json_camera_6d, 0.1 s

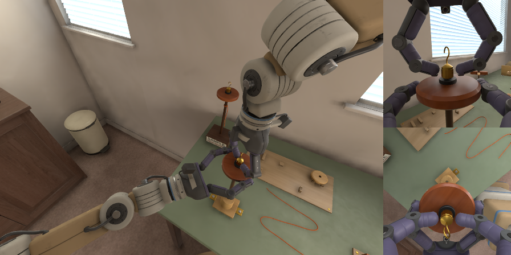R 119 88 436, 0 69 72, 25 70 -67, 21, tips 0 -19 130, 0 18 131. L 119 98 449, 95 -31 10, 29 69 -66, 76, tips 0 48 146, 0 -44 147. Base. Head -12 46. Camera 655, 0 -69 -72
{"right": {"position": [0.119, 0.088, 0.436], "rotation": [0.968, -0.181, 0.175, 0.252, 0.698, -0.670], "gripper": 0.021, "thumb": [0.000, -0.019, 0.130], "index": [0.000, 0.018, 0.131]}, "left": {"position": [0.119, 0.098, 0.449], "rotation": [-0.136, -0.656, -0.743, 0.291, 0.690, -0.663], "gripper": 0.076, "thumb": [0.000, 0.048, 0.146], "index": [0.000, -0.044, 0.147]}, "base": [0.000, 0.000, 0.000], "head": [-0.210, 0.804]}

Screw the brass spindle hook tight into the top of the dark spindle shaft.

{"right": {"position": [0.120, 0.088, 0.436], "rotation": [0.748, -0.478, 0.460, 0.664, 0.539, -0.518], "gripper": 0.020, "thumb": [0.000, -0.020, 0.130], "index": [0.000, 0.018, 0.130]}, "left": {"position": [0.119, 0.100, 0.450], "rotation": [-0.132, -0.658, -0.742, 0.291, 0.690, -0.663], "gripper": 0.061, "thumb": [0.000, 0.022, 0.142], "index": [0.000, -0.007, 0.138]}, "base": [0.000, 0.000, 0.000], "head": [-0.209, 0.803]}
